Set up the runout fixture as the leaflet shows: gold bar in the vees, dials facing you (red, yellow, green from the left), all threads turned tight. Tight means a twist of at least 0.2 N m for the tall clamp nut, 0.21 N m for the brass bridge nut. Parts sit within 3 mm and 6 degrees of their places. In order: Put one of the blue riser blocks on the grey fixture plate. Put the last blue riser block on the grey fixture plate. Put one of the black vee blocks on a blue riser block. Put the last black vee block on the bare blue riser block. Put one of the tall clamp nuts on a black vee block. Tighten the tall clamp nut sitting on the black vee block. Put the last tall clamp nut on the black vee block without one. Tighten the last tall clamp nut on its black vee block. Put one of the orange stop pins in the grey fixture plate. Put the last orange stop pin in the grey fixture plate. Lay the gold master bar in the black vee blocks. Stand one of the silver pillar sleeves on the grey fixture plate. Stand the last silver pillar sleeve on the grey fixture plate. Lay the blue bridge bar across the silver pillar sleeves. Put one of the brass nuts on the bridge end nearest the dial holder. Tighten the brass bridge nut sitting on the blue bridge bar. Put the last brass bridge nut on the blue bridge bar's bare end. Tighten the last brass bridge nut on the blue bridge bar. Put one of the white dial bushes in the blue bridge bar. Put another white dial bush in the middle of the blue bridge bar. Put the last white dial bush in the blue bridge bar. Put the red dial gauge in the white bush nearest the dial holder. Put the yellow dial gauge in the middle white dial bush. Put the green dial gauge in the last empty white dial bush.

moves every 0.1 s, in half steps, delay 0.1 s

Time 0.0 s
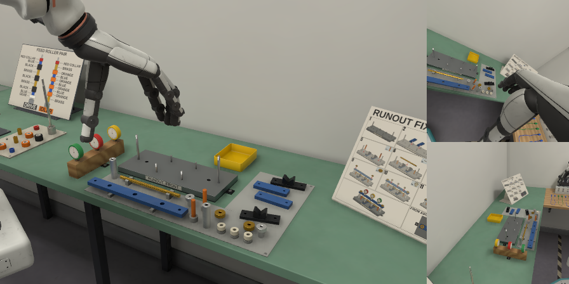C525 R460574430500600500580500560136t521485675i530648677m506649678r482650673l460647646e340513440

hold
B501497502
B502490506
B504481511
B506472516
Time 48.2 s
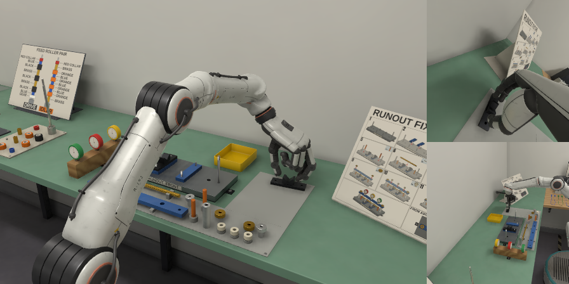C525 R561657526499600500592500462047t522532676i533601678m509600678r486557594l470555584e477572446

R499512498
R499506498
hold
hold
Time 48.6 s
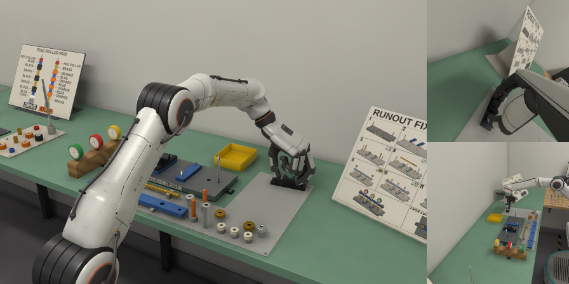C525 R561659526500600500592500462047t522532676i533601678m509600678r486557594l470555584e477573446

Rt500502500i500496500m500497500
Rt500504500i500494500m500495500
Ri500494500m500495500
Rt499503500i500494500m500495500
Rt499503500i500498500m500495500
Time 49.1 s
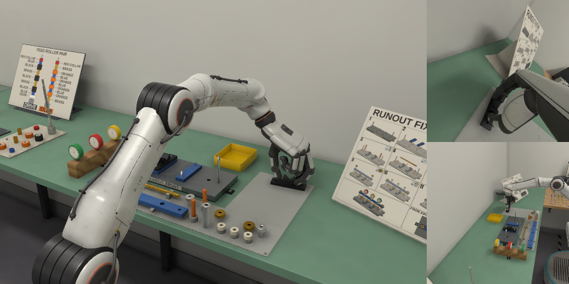C525 R561659526500600500592500462040t522535676i533596678m509597678r486557594l470555584e477573446

Rt500503500m499500500
Rt500504500i500500499
Rt500504500
Rt500500501
Rt501507498i500494499m500495498r499500499l500500499
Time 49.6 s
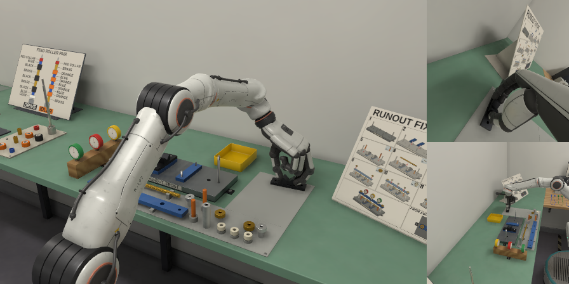C525 R561659526500600500592500462034t521540677i533595678m508595678r486557594l470555584e477573446

Rt502516496i499489498m500490497r500500496l500501497
Rt502523493i498486497m500488496l501501496
R499494498r500500496l501501496
R497478499t502524493i498487496m500488496r500500496l501501497
R495454498500498500500r500500496l501501497
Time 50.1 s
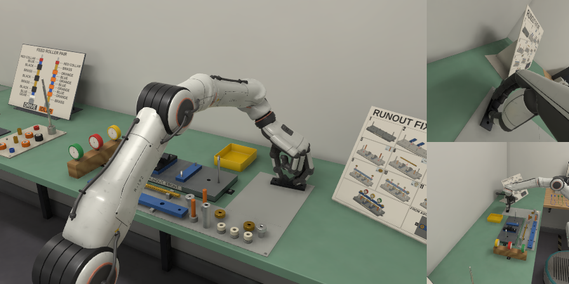C525 R561659525500600500592500462030t521541676i533593678m509593677r486557589l470556580e477573446

R487424499500492500500r500501496l500501497
R474406500500486500500r500501496l500501497
R454408504500476500500
R440420506500468500500r499501496l500501497
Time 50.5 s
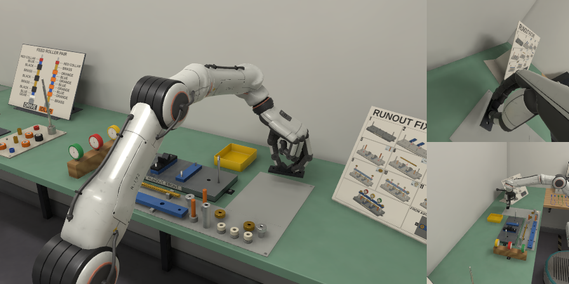C525 R558645526500600500594500467030t521541676i533592678m509593678r487557584l470558576e474567443

R431436507500466500500
R431448507500466500500
R430460508501464502500m499489496r500502499l500501499
R431468506501464502500
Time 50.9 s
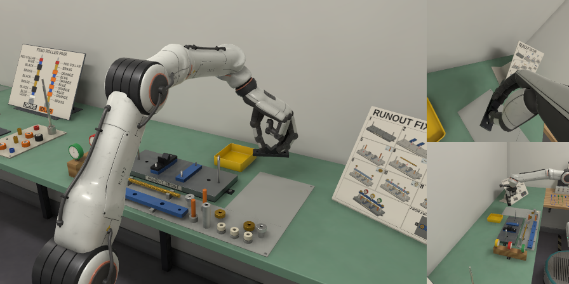C525 R546632527500600500599500488030t521541676i533592678m509593678r486558581l469559573e464556433

R429476506501464502500
R431480507501464502500r499502499
R430486508501462502500
R431492506501464502500
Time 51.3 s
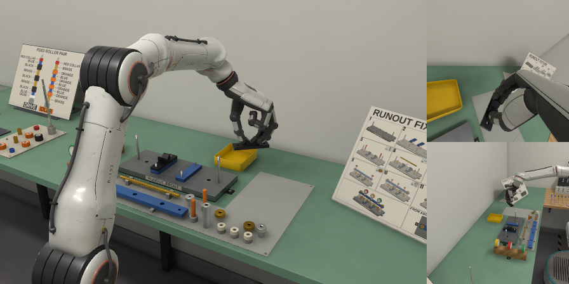C525 R530627529500600499599500516030t521541676i533592678m508593678r486560580l469560573e457549424

R431496507503466501500
R433498507503464501500
R431502507501464502500
R431506507501464502500
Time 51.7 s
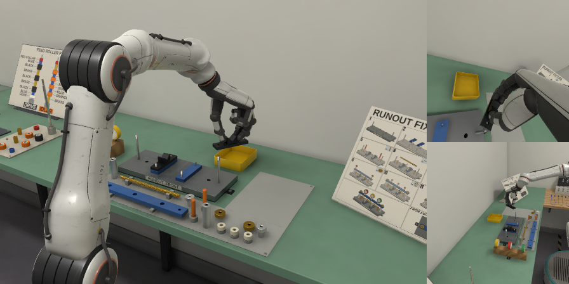C525 R513626531500600499588500547030t521541676i533592678m508593678r485561579l469560572e451544415

R431512507501464502500
R433514507501466502500
R433522507501464502500
R433528507501464502500
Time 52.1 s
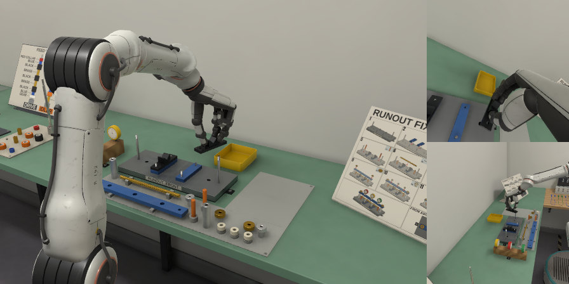C525 R498629533501600499572500569030t521541676i533592678m508593678r485561579l469560572e448542410

R437540505502468504500
R450546504502474504500
R468548503501482502500
R486540502501492502500
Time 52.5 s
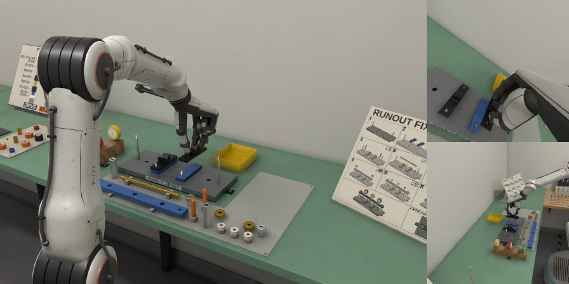C525 R484638535500600499553501585030t521541676i533592678m508593678r485561579l469560572e446542409

R496522500
hold
hold
hold
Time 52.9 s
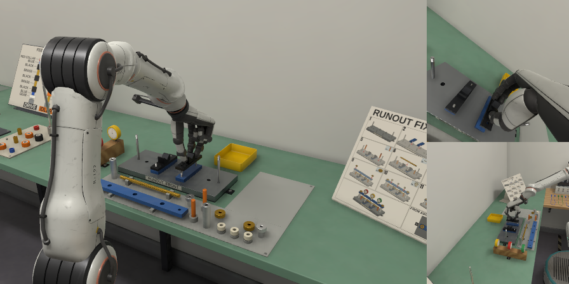C525 R482644535500600499550501587030t521541676i533592678m508593678r485561579l469560572e447542411

hold
hold
R503496497
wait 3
R499498498
R499502498
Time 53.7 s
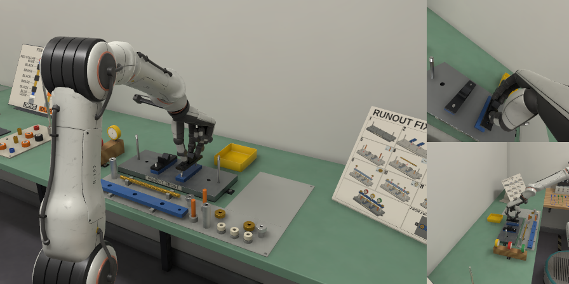C525 R483644535500600499550501586030t521541676i533592678m508593678r485561579l469560572e447542411

R499506498499500503500
R499506498
R499504498
R499504498
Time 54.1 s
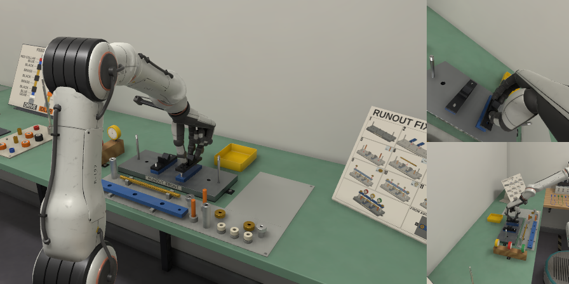C525 R482646535498600498550502586030t521541676i533592678m508593678r485561579l469560572e447543412

R501506497
R501506497
R501504497
R499504498
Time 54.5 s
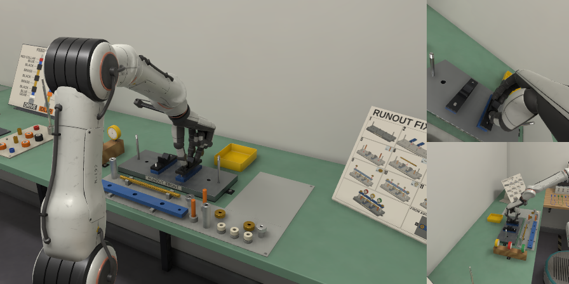C525 R482648535498600498550502586030t521541676i533592678m508593678r485561579l469560572e447543412

R501506497
R501506497
R501506497
R499506498
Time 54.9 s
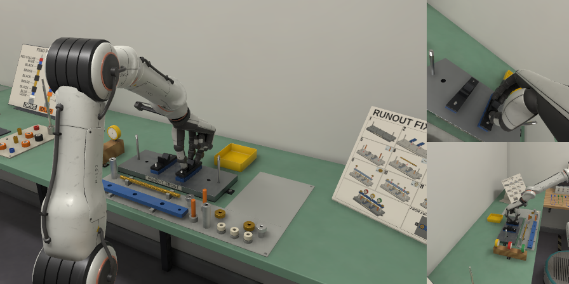C525 R482650535498600498550502586030t521541676i533592678m508593678r485561579l469560572e448543413

R499504498
hold
hold
R501496497
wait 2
